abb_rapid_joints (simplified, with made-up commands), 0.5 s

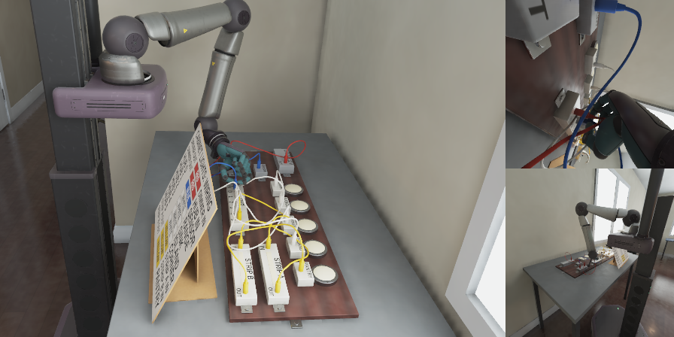R joints -32 83 0 113 84 -69 -54, 359 -56 865, -13 -87 -48, 99 -16 2, 0, tips 17 36 106, 18 57 108, 7 45 63, -10 43 57, -22 41 52. Torso joints 852. Base. Camera 253 -1192 1510, 12 88 -46, 99 -10 6
MoveAbsJ [-32.2,82.7,-0.1,113.5,83.8,-68.8,-53.6], v10, fine, tool0;
g_MoveTo 0.0;
Set_thumb [17.2,36.0,105.8];
Set_index [18.4,56.6,108.5];
Set_middle [6.6,45.0,63.2];
Set_ring [-10.0,43.0,56.8];
Set_little [-22.0,41.4,51.8];
Set_torso [852.2];
Set_base [0.0,0.0,0.0];

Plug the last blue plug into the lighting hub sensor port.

MoveAbsJ [-32.3,83.4,-0.1,113.0,83.9,-69.0,-53.3], v10, fine, tool0;
Set_thumb [19.9,51.2,96.7];
Set_index [22.2,40.9,97.8];
Set_middle [6.6,44.9,62.2];
Set_ring [-10.0,44.0,54.8];
Set_little [-21.3,42.3,51.0];
